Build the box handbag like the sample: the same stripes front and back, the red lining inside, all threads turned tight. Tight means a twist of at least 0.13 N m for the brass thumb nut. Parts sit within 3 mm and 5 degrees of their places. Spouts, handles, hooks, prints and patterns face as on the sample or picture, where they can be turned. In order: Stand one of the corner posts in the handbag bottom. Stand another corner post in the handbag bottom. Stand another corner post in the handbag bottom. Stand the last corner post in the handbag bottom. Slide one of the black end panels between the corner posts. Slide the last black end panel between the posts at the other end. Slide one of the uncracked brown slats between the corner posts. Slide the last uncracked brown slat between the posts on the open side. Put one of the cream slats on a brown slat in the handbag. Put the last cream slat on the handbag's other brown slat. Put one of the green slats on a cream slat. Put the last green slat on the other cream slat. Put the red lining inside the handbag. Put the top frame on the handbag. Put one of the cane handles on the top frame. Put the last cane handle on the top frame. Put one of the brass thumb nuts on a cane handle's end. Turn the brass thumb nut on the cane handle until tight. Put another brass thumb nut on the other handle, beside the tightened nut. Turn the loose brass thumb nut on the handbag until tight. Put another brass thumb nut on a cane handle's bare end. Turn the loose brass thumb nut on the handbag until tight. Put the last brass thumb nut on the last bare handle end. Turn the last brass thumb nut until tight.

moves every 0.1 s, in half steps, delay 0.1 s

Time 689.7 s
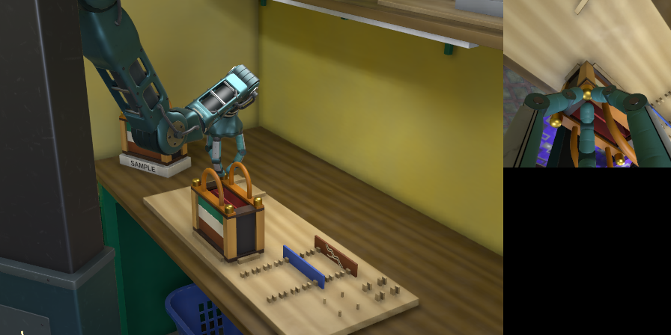C523 R480661624501600500582499442013t500486652i513507652m487507652e455609563

R500512498500566500500
R499508496500610498500
R499506496500620500500
R500502500500622500500m501500501
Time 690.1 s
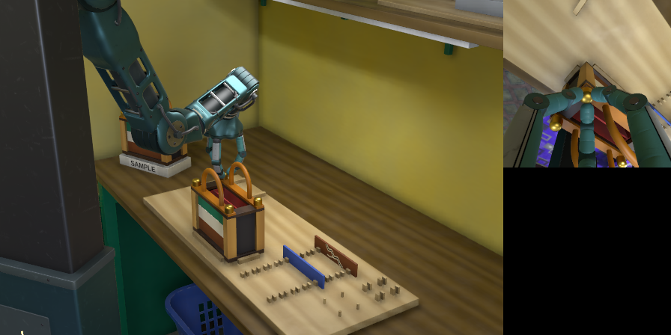C523 R480662623500600499550499413014t500485652i514508653m487508652e449614556

R502498501500606500500
R502494500501526498500
R500490498502438500500i497499499m500500499
R502492500502392500500
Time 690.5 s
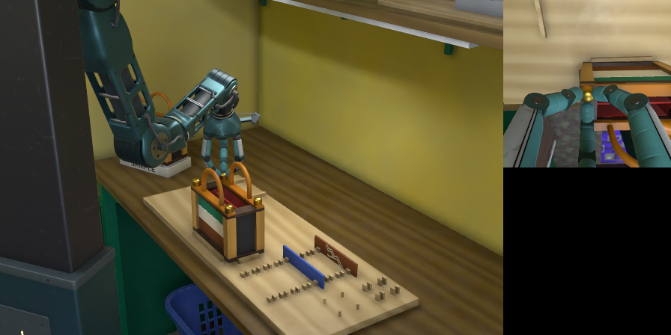C523 R480661623500600499511499401014t500484653i514508653m487507653e446615554

R502496501502384500500i499499500
R503502503500382500500
R501504504500390502500
R499502502500430502500
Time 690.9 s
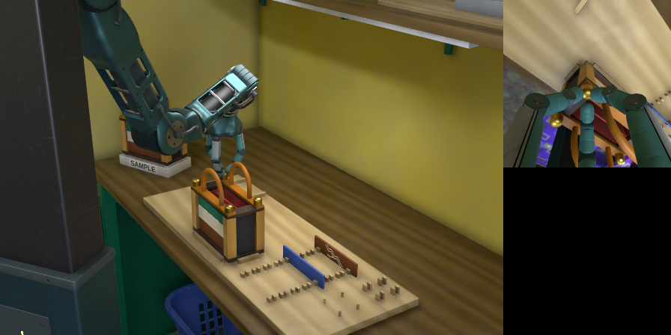C523 R480661624500600500582499443013t500485653i512507653m487507652e455609563

hold
R500500498500496500500
hold
hold
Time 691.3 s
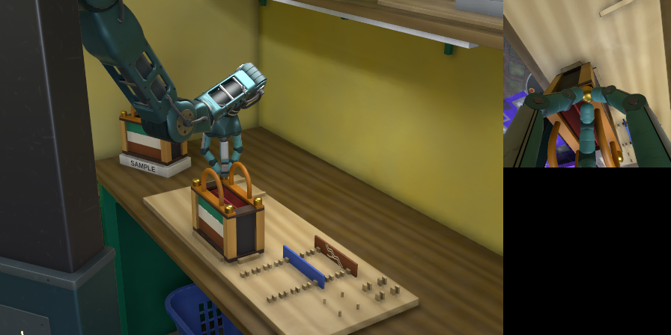C523 R480661624500600500592500462013t500485653i513507653m487507652e456608565

R500508500498550500500
R500514500498598499500i500500499
R500510498500616498500
R499506496502618500500m501500501
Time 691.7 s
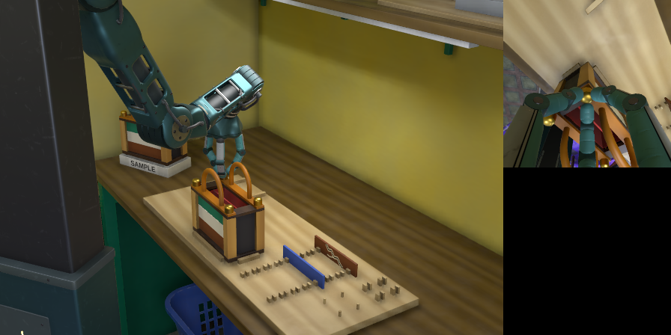C523 R480662624500600499566499425013t500485653i513507652m487508652e451613558

R500502498502620500500
R500496500500604500500i499499500
R502492500500524498500i498499500
R502492500500436498500
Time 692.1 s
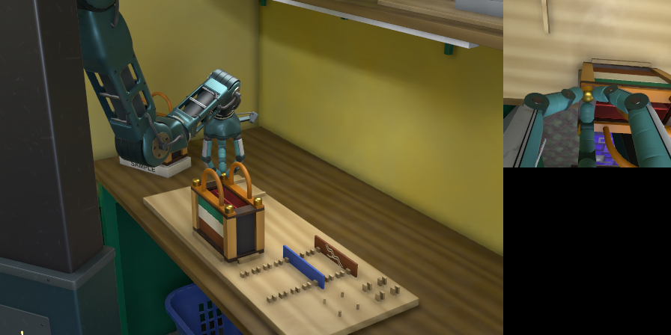C523 R480662624499600499498499400015t500485653i514508653m487507653e445616552

R502494500500392500500
R500496500502382501500
R500502502502382501500
R501508504500398502500
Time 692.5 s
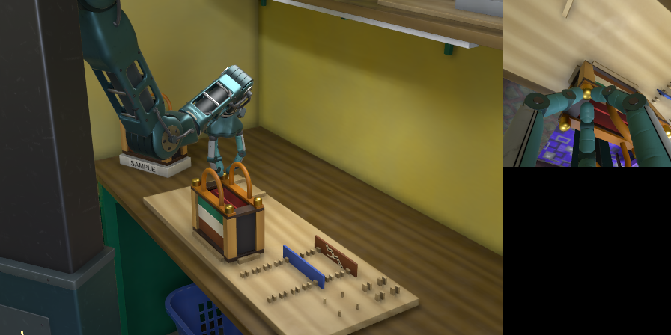C523 R480661623500600500568500427013t500485653i512507652m487507653e453611560

R500510502500478500500
R500512500500566500500
R500510498500610500500
R500508498500620500500i501500500m501500499
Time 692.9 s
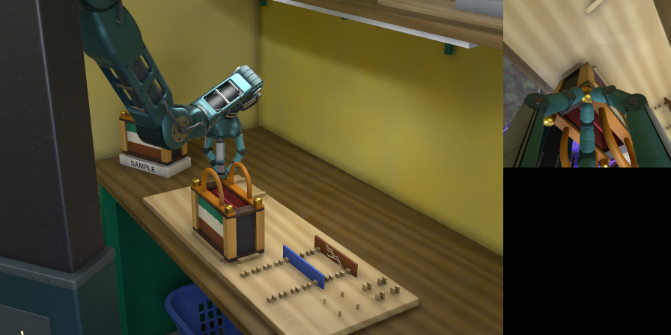C523 R480662624500600500567500425013t500485653i512507652m487508653e451613558

R500504498500622500500
R500498500500606500500
R502492501500524498500
R502490500502438500500i498499499
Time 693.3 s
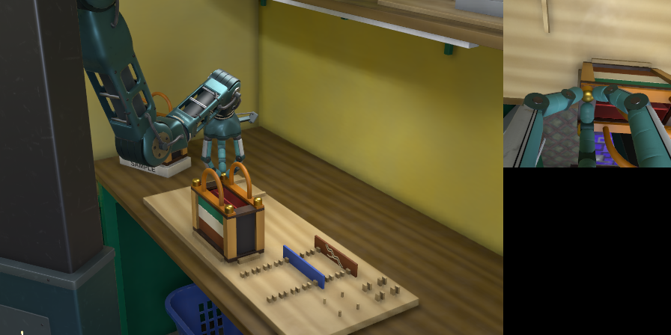C523 R480662624499600499498499400015t500485653i515508653m487507652e445616553

R502492500502394500500
R502498500502382500500
R500504502500380500500
R501508504500398502500
